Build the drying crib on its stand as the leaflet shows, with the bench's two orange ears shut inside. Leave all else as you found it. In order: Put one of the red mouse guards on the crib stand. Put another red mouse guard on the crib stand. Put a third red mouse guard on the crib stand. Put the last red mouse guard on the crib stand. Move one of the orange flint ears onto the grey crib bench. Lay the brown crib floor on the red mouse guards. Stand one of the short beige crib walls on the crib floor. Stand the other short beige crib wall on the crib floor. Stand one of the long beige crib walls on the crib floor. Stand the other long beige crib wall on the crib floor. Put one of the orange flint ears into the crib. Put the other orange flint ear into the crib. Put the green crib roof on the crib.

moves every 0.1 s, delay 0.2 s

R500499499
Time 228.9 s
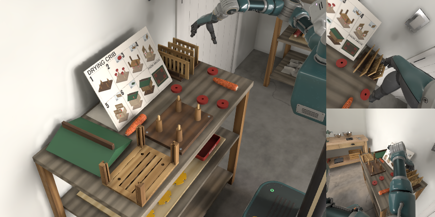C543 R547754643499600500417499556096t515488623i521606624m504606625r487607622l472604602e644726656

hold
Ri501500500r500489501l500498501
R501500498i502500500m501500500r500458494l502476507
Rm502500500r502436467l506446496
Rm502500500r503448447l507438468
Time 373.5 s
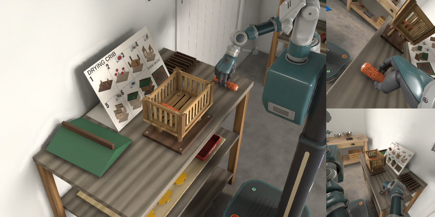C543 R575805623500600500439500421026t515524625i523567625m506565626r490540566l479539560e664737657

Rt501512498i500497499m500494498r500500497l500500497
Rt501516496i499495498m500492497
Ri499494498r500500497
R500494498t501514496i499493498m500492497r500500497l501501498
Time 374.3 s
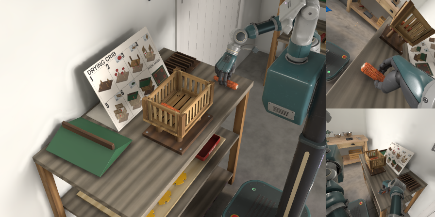C543 R575799622500600500439500421023t516527624i523566625m507564625r490540561l479540555e665736657

R475443473500499500500r500501497l500500498e469486507
R466448465e455486508
R463451460500498500500
R462454458r500501499l500501499e445483503
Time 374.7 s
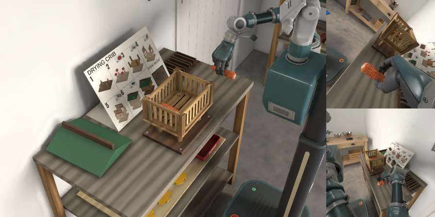C543 R564775612500600501440500420023t516527624i524566625m507564625r490541557l479540552e654731659

R462456457e442479498
R462459455500499500500e441475493
R462462452r499501499l500501499e440477488
R461466449499499500500e439478482
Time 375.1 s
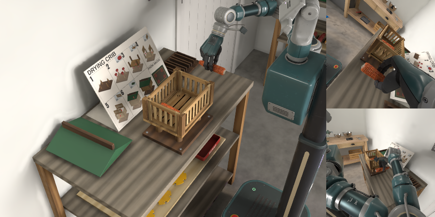C543 R550760597500600501441501419023t516527624i524566625m507564625r490542557l478541552e630723659

R461471447499499501500e441479477
R461476445e443479472
R462479444500499501500e445480467
R465486447e451484466
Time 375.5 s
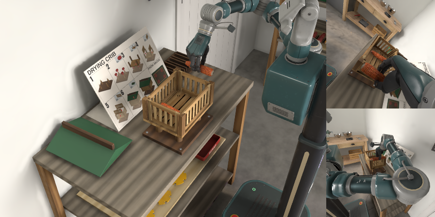C543 R532747574500600500442500418023t516527624i524566625m507564625r490542556l478542551e606713650

R471496455e460491469
R480505469e474499479
R490512484e487504490
R498512495
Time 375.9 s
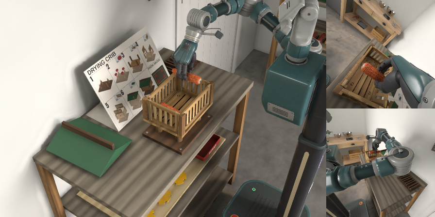C543 R521746559500600500443500418023t516527624i524566625m507564625r490542556l478542551e589708638

R501507500
R501502500
hold
hold
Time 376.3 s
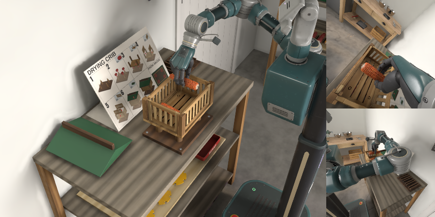C543 R520748559500600500443500418023t516527624i524566625m507564625r490542556l478542551e588710638

hold
hold
R501500499
hold
hold
R500500498
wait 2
R500508498
R500518498500499500500
R500533498
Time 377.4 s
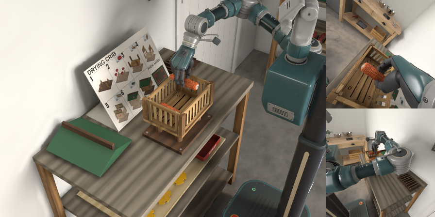C543 R520749558499600500443500418023t516527624i524566625m507564625r490542556l478542551e588710638

R500542498
R501547498e498522503
R501544499e498518501
R501537499e499516501
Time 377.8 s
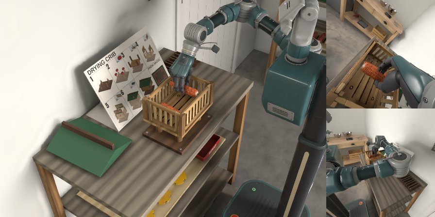C543 R520763558500600500443500418023t516527624i524566625m507564625r490542556l478542551e587718639

R501530499
R500520498
R500513498
R500506498
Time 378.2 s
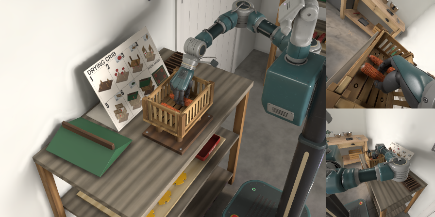C543 R520777558500600500443500418023t516527624i524566625m507564625r490542556l478542551e587724640

hold
hold
Rt501507499i500497500m499496499
R500501499t500499500i500499500m500499500
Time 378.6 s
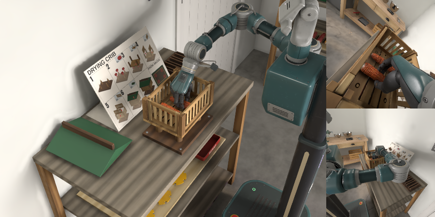C543 R520779558500600500443500418026t516524624i524566625m507565625r490542556l478542551e587725640

R500500499i500501500m500501500
Rt500499500i500502500m500502500
R501499499t500499500i500503500m500503500
R501498499t500498500i500503500m500503500
R501494499t500491500i500508500m500511500r500500503l501498502
R500488499t500492500i500508500r500499504l500499502
R500474498t500495500r501497504l500499504
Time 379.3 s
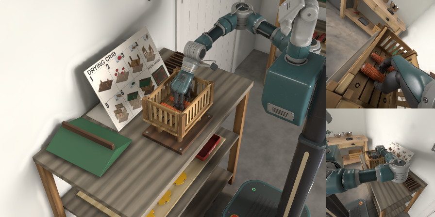C543 R520778558500600500443500418033t515522624i524571625m507570625r490542556l478542551e587725640

R500461498r500499505l500499503
R500452498l501497504e501474497
R500452499r500500504l501498503
R500457499r500500502l501499504
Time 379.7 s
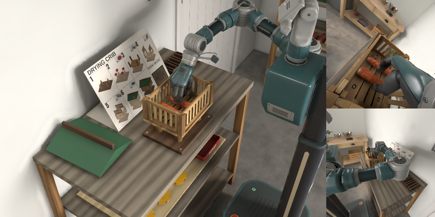C543 R520765558499600500443499418045t515517624i524577625m507577625r490541562l478540556e588718639

R501466499r500500502l501500502
R500476499r500500502
R500485498l500501501
R500492498
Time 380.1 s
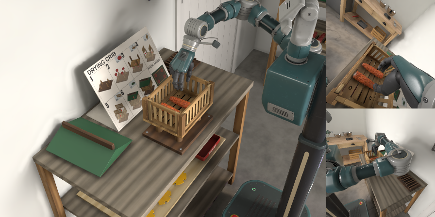C543 R520750558499600500443499418045t515517624i524577625m507577625r490540565l479538559e588711638

hold
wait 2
R501498498
R501492498e500490500
R500482498e500481500
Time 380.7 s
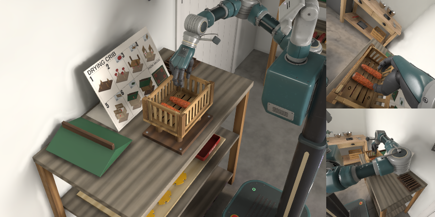C543 R520748558500600500443500418045t515517624i524577625m507577625r490540566l479539560e588710638

R500475499e500475499
R500474499e499478499
R500475499e499478499
R500479498e499479500
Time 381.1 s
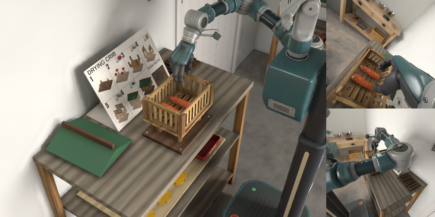C543 R520739558500600500443500418045t515517624i524577625m507577625r490540566l479539560e588702638

R501488498e499485500
hold
hold
hold
